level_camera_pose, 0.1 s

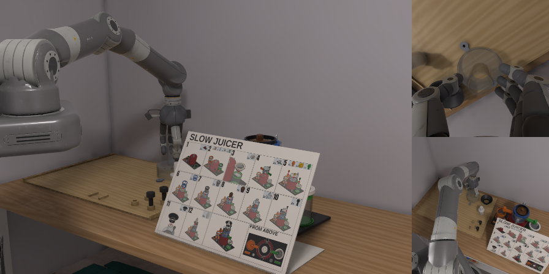R -124 493 1916, 0 100 0, -22 0 97, 74, tips 0 -50 176, 30 48 178, 0 47 178, -30 47 178. Base. Camera 595, 0 22 97, 100 2 0
R469623729500600500478500597074t500500500i500500500m500500500r500500500 B500500500

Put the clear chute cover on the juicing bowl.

R469623729500600500478500597052t500512500i500488500m500488500r500488500
